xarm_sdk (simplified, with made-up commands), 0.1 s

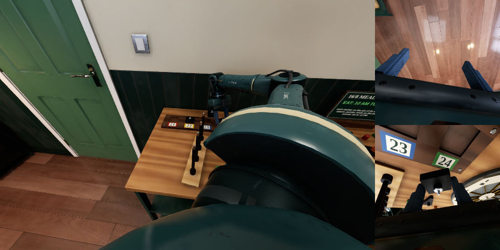R 257 -607 84, -39 18 -90, -41 -91 0, 53. L 292 438 221, 0 0 -100, -12 99 0, 110. Base. Head -53 40. Camera 81 -68 501, 46 -61 -64, -80 -60 0
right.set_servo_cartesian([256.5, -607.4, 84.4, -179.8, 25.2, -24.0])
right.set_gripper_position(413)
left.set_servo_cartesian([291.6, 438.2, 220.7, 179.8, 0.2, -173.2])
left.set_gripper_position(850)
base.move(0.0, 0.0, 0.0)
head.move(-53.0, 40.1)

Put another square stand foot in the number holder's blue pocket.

right.set_servo_cartesian([279.8, -608.4, 82.1, -179.8, 25.2, -5.4])
right.set_gripper_position(306)
left.set_servo_cartesian([291.3, 438.5, 220.5, 179.8, 0.3, -173.2])
